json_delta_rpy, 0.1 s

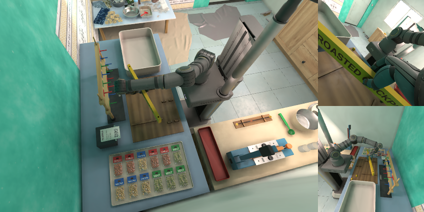R 448 66 181, -6 -11 -99, -96 -27 9, 13, tips 13 26 104, 17 51 105, 4 51 105. Base. Camera 492 569 1001, -13 -42 -90, -97 23 3

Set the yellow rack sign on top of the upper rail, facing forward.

{"arm": {"position": {"x": -3.3, "y": -5.4, "z": 18.7}, "rotation": {"roll": -0.2, "pitch": 0.0, "yaw": 4.0}, "grip": 0.01}}
